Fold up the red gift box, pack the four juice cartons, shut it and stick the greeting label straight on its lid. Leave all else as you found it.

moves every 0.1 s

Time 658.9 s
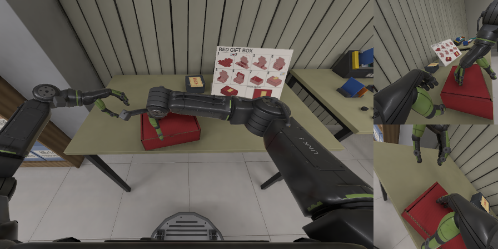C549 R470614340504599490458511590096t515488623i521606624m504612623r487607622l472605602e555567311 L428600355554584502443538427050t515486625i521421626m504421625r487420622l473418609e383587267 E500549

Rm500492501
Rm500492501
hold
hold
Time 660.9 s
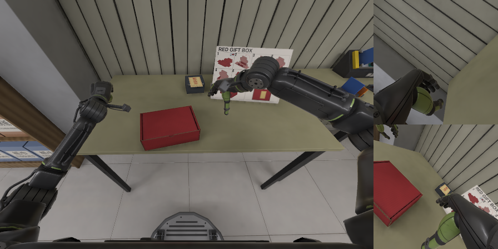C549 R537593359495600509457490590096t515488623i521606624m504606625r487607622l472605602e610561290 L405602382462572559504564424025t515473624i521433625m504433625r487432621l473431609e396605266 E500549

R548491523504500502500 L494501507502489506500
R537492518503501501500 L497499503501495503500
R523495511 L499499500
R511497505501500500500
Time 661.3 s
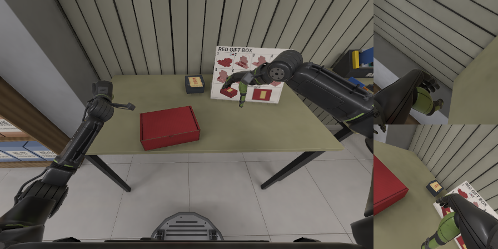C549 R552590366494599512458486590096t515488623i521606624m504606625r487607622l472605602e615561284 L404602383456569557506566425025t515473624i521433625m504433625r487432621l473431609e400607269 E500549

Re502497498
R499499499
hold
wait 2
R499499499 L499499499
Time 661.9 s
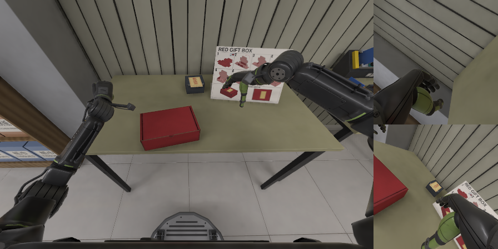C549 R552591366494599512458486589096t515488623i521606624m504606625r487607622l472605602e616560284 L404602383456569557506565425025t515473624i521433625m504433625r487432621l473431609e400607269 E500549

hold
R499499499 L499499499
hold
hold
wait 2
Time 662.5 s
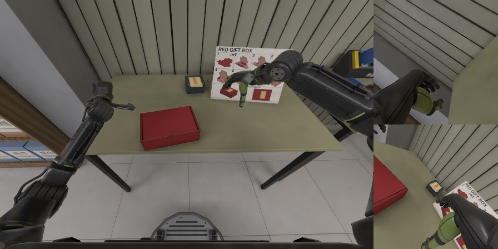C549 R551591366494599512458486589096t515488623i521606624m504606625r487607622l472605602e616560284 L403602383456569557506565425025t515473624i521433625m504433625r487432621l473431609e400607269 E500549

B501498500
B503491500
B505482501
B507474501
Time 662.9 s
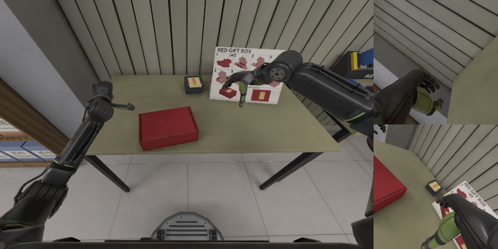C549 R552590366494599513457486589096t515488623i521606624m504606625r487607622l472605602e617560284 L404603384456570557507565425025t515473624i521433625m504433625r487432621l473431609e402607269 E500549

B510466501
B512459501
B513453501
L500499499 B515447501
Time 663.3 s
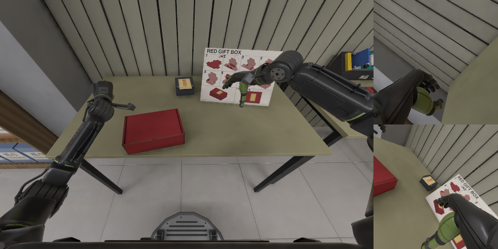C549 R552591366494599512458486590096t515488623i521606624m504606625r487607622l472605602e616560284 L404602383456570557506565425025t515473624i521433625m504433625r487432621l473431609e401607269 E500549

B517442502
B518439502
B518437502
B518435502
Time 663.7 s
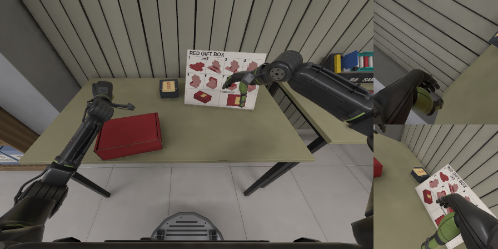C549 R551591366494599512458486590096t515488623i521606624m504606625r487607622l472605602e616560284 L404602383456570557506565425025t515473624i521433625m504433625r487432621l473431609e401607269 E500549

B518434502
B519434502
B519436502
B518439502
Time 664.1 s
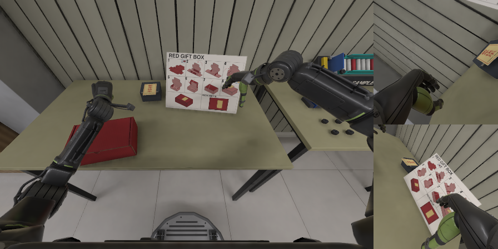C549 R551591366494599513458486589096t515488623i521606624m504606625r487607622l472605602e615560284 L403602383456569557506565425025t515473624i521433625m504433625r487432621l473431609e400607269 E500549

B516442501
B515446501
B514452501
B512459502
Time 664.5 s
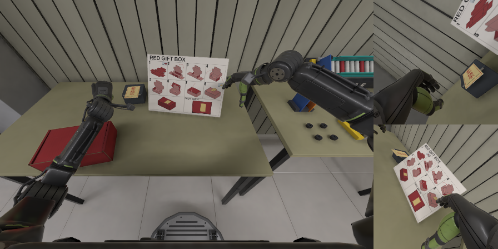C549 R551591366493599512458486589096t515488623i521606624m504606625r487607622l472605602e615560284 L403602383455569557506565425025t515473624i521433625m504433625r487432621l473431609e399607269 E500549

B509466501
B507473501
B506481501
B503489500
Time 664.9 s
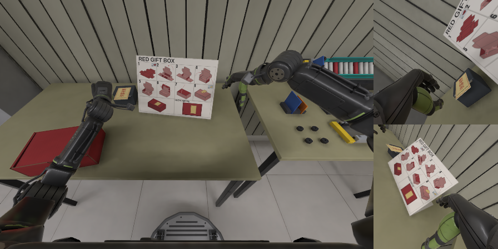C549 R551591366493599512458486589096t515488623i521606624m504606625r487607622l472605602e615560284 L403602383455569557506565425025t515473624i521433625m504433625r487432621l473431609e399607269 E500549

hold
hold
hold
hold
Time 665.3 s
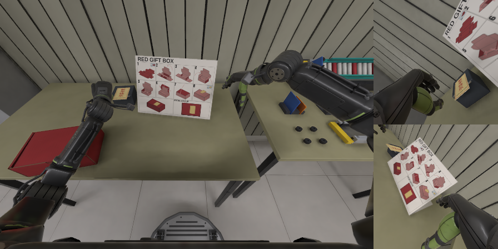C549 R551590366494599513457486589096t515488623i521606624m504606625r487607622l472605602e616560284 L403602383456569557506565425025t515473624i521433625m504433625r487432621l473431609e400607269 E500549

hold
hold
hold
hold
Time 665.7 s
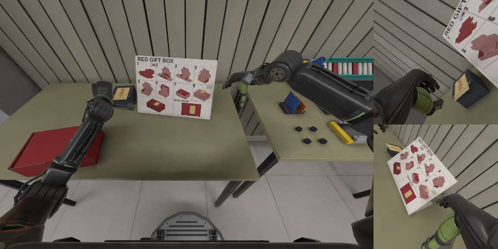C549 R551591366494599512458486589096t515488623i521606624m504606625r487607622l472605602e616560284 L403602383456569557506565425025t515473624i521433625m504433625r487432621l473431609e400607269 E500549

hold
hold
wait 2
L504501503501498501500
L507503506501497502500
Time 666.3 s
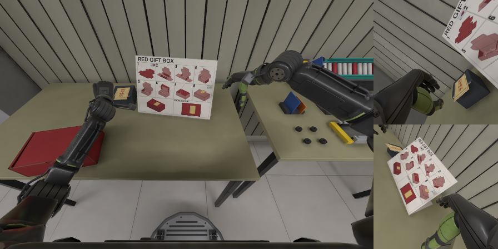C549 R551591366494599512458486589096t515488623i521606624m504606625r487607622l472605602e616560284 L405603384454569556507566425025t515473624i521433625m504433625r487432621l473431609e402608270 E500549

L507507507501497502500
L503508506501497502500
L501505503501498502500
hold
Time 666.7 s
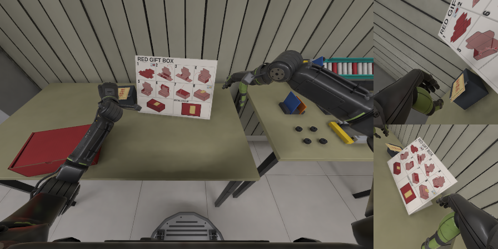C549 R551591366494599512458486589096t515488623i521606624m504606625r487607622l472605602e616560284 L405606387450567555508567426025t515473624i521433625m504433625r487432621l473431609e406610272 E500549

L500499498
hold
hold
hold
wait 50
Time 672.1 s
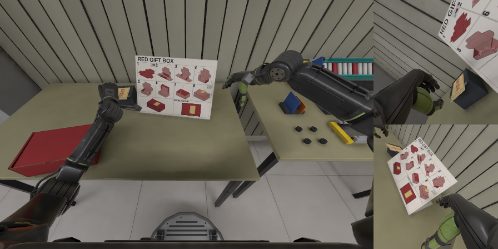C549 R551591366494599512458486589096t515488623i521606624m504606625r487607622l472605602e616560284 L406606386450567555507567426025t515473624i521433625m504433625r487432621l473431609e406610272 E500549

L500505500504500500500
L500513500509500500500
L499522499515500501500
L499526500519500502500e521521486
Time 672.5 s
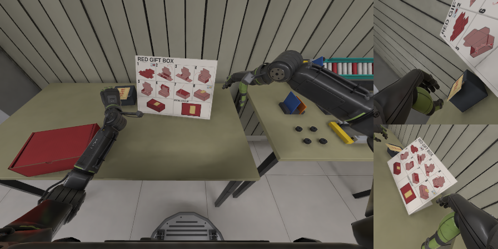C549 R551591366494599512458486589096t515488623i521606624m504606625r487607622l472605602e616560284 L405613387449556566506578438025t515473624i521433625m504433625r487432621l473431609e410615268 E500549

L500528502517500502500e522516492
L501523506514500501500
L501513510509501501500
L500504514
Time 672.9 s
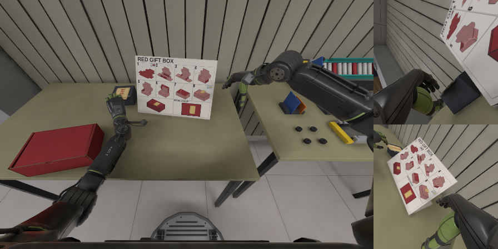C549 R551591366494599512458486589096t515488623i521606624m504606625r487607622l472605602e616560284 L405621391449542575504588453025t515473624i521433625m504433625r487432621l473431609e417619267 E500549

L498499516501500500500
L498499516
L499499513
L500498509
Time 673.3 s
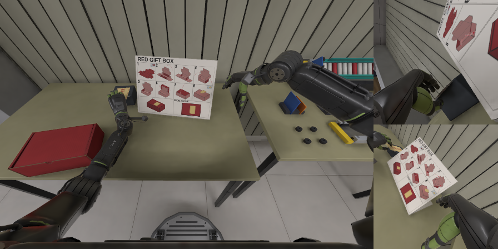C549 R551591366494599512458486589096t515488623i521606624m504606625r487607622l472605602e616560284 L405621398449542575504588453025t515473624i521433625m504433625r487432621l473431609e419616274 E500549

L499498504
hold
hold
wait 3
Lt500496500i500505500m500505500r500504500l500505500
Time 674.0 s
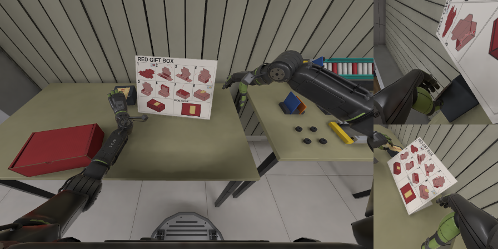C549 R551591366494599512458486589096t515488623i521606624m504606625r487607622l472605602e616560284 L404621399449542575504588453025t515473624i521433625m504433625r487433621l473431609e420615275 E500549

hold
Lt500496500i500505500m500505500r500504500l500505500
Lt500496500i500506500m500505500r500504500l500506500
Li500505500m500505500r500504500l500506500
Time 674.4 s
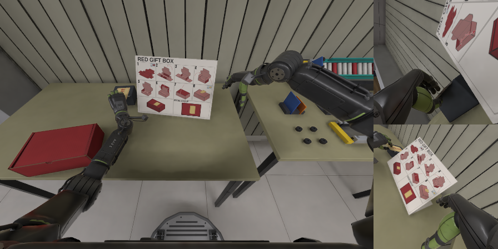C549 R551591366494599512458486589096t515488623i521606624m504606625r487607622l472605602e616560284 L404621398449542575504588453013t515468624i521440626m504440625r487438621l473438610e420615275 E500549

Lt500496500i500506500m500505500r500504500l500506500
Lt500496500i500506500m500505500r500504500l500506500
Lt499496500i500506500m500505500r500504500l500506500
Lt499496500i500505500m500505500r500504500
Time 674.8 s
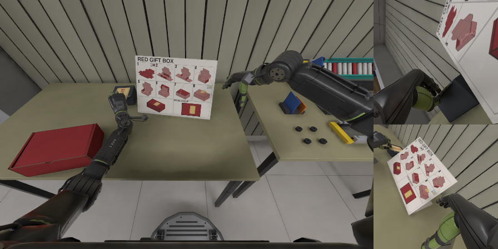C549 R551591366494599512458486589096t515488623i521606624m504606625r487607622l472605602e616560284 L404621399449542575504588453003t515464624i521446626m504446626r487443621l472446610e420615275 E500549

Lt500496500i500501499m500504500r500504500
L500499499t501496498i499504498m500500499r500509500l500504500
Lt501491497i499507497m500501499
Lt501486494i499508496m500501498
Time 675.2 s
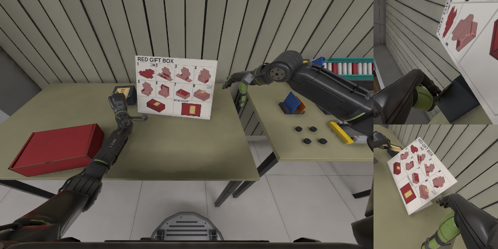C549 R551591366494599512458486589096t515488623i521606624m504606625r487607622l472605602e616560284 L404621399449542575504588453000t515464624i521449626m504449625r487452621l472450610e420615275 E500549

Li500507497
hold
Lt501487496
Li499507497
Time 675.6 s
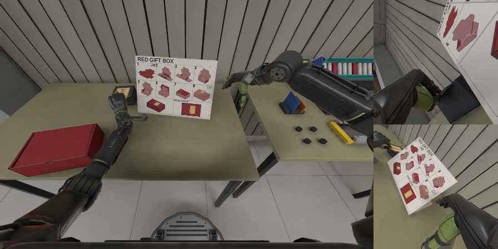C549 R551591366494599512458486589096t515488623i521606624m504606625r487607622l472605602e616560284 L404620399449542575505588454000t515462624i522449626m504450623r487453621l473450610e420615276 E500549

hold
hold
hold
hold
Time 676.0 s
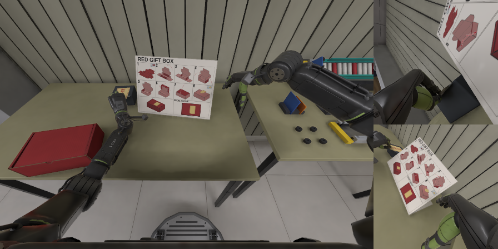C549 R551591366494599512458486589096t515488623i521606624m504606625r487607622l472605602e616560284 L404621399449542575504588454000t515462624i521449626m504450623r487453621l473450610e420615276 E500549

L500497500
L500493501
L499488503
L499483504
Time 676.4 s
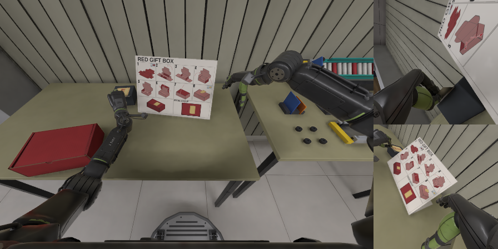C549 R551591366494599512458486589096t515488623i521606624m504606625r487607622l472605602e616560284 L404617400449542575505588453000t515461624i521451625m504449624r487453621l473450610e420615276 E500549

L499479505
L499477505t502489496i500504498m500503499
L499474506
L499472506
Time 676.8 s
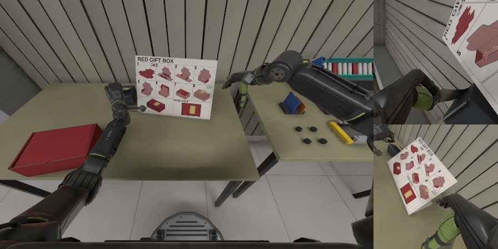C549 R551591366494599512458486589096t515488623i521606624m504606625r487607622l472605602e616560284 L404607403449543575505588453000t515461624i521451625m504448624r487453621l473450610e420613279 E500549

L501469501
L504465495m501504498
L513463483
L524464473501501500500
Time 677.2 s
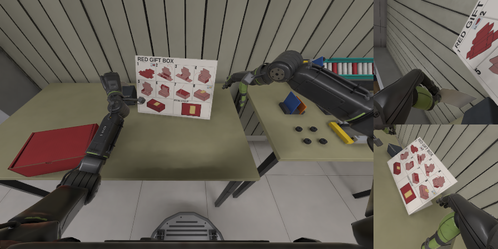C549 R551591366494599512458486589096t515488623i521606624m504606625r487607622l472605602e616560283 L409592398449543575505588453000t515461624i521451625m505448624r487453621l473450610e419612279 E500549

L533466467e497507489
L540470466500501500500
L546475467500502500500
L549479470500502500500t503490496i499503498m500505497
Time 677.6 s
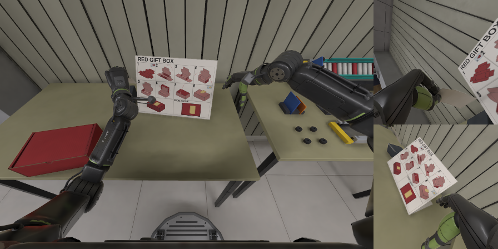C549 R551591366494599512458486589096t515488623i521606624m504606625r487607622l472605602e616560284 L428580385452542577503588453000t515461624i521451625m505448624r487453621l473450610e421616275 E500549

L552483474500502500500
L553487477e527506504
L543492482500501500500e519501506
L531494488500501500500e506497508
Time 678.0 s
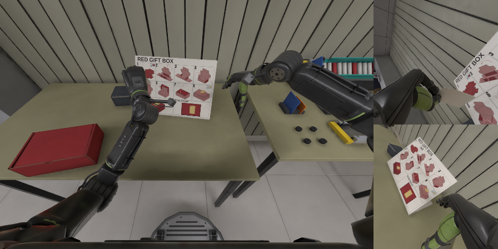C549 R551591366494599512458486589096t515488623i521606624m504606625r487607622l472605602e615560284 L448576376453542578502588453000t515461623i521451625m505449624r487453621l473450610e430618276 E500549

L515497494e499496506
L503499498
hold
L499499499
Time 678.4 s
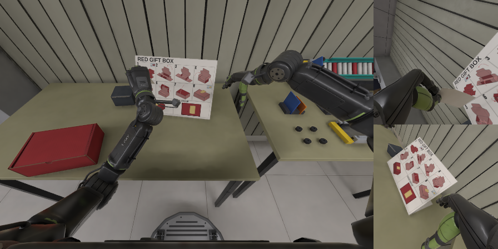C549 R551591366494599512458486589096t515488623i521606624m504606625r487607622l472605602e615560284 L451575376453542578502588453000t515461623i521451625m505449624r487453621l473450610e431617278 E500549

hold
hold
B499505502
B496515507
B493526511
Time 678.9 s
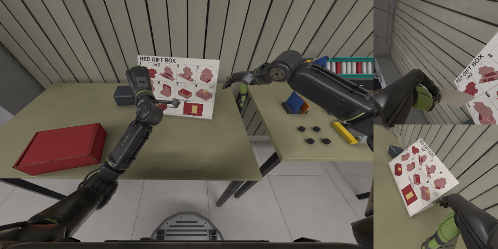C549 R550591366493599512458486590096t515488623i521606624m504606625r487607622l472605602e615560283 L450575375453542578501588453000t515461623i521451625m505449624r487453621l473450610e430617278 E500549

B491536516
B488544519
B486551522
B485556525
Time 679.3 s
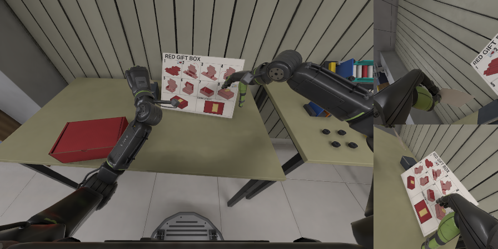C549 R550591366494599512458486589096t515488623i521606624m504606625r487607622l472605602e618560283 L450575375453542578502588453000t515461623i521451625m505449624r487453621l473450610e433617279 E500549

B484560527
Lt504489496i500502498m500505497 B483562528
L500499499 B482563528
B483562528
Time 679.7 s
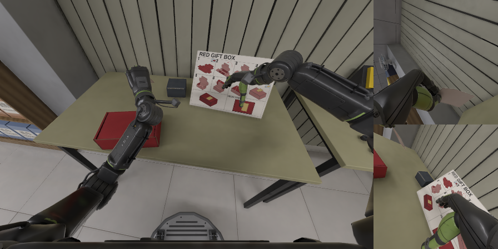C549 R551591366494599512458486589096t515488623i521606624m504606625r487607622l472605602e620560283 L451575375453542578502588453000t515461623i521451625m504449623r487453621l473450610e435617279 E500549

B484559526
B485554524
B487548521
B489540518
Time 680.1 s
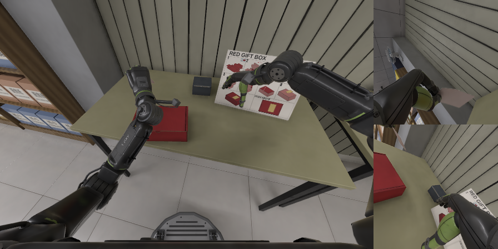C549 R552591366494599512458486589096t515488623i521606624m504606625r487607622l472605602e619560284 L451576376454543578502588453000t515461623i521451625m504449623r487453621l473450610e434617279 E500549

B492531514
B494522510
B497511505
hold
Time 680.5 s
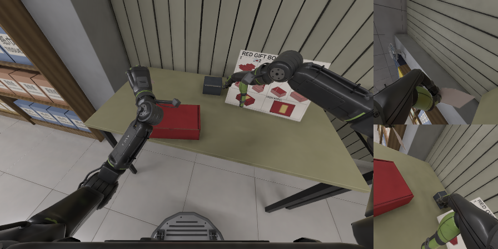C549 R552591366494599513458486589096t515488623i521606624m504606625r487607622l472605602e617560284 L452576376454543578502588453000t515461623i521451625m504449623r487453621l473450610e432617278 E500549

hold
hold
hold
hold
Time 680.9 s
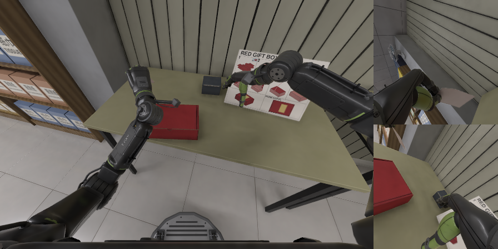C549 R551591366493599512458486589096t515488623i521606624m504606625r487607622l472605602e615560284 L451575376453542578502588453000t515461623i521451625m504449623r487453621l473450610e430617278 E500549

hold
hold
hold
hold
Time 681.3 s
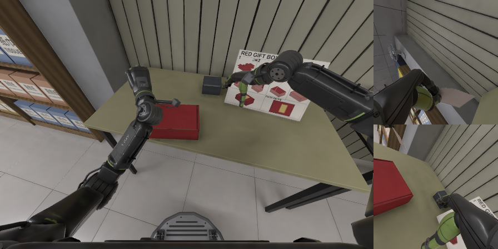C549 R551591366494599512458486589096t515488623i521606624m504606625r487607622l472605602e615560284 L451575376453542578502588453000t515461623i521451625m504449623r487453621l473450610e431617278 E500549

hold
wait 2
L508502497500501500500
L520506494500502500500t504490497i500502499e502500501
L533511489500503500500e503499502
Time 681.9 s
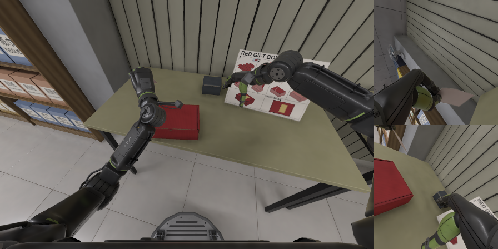C549 R551591366494599512458486589096t515488623i521606624m504606625r487607622l472605602e615560284 L456577375455542578501588453000t515461623i521451625m504449623r487453621l473450610e432617278 E500549

L540514483501503500500e505498504
L544517479500503500500e513503500
L543518477500502500500e521508494
L541520477500502499500e524510490
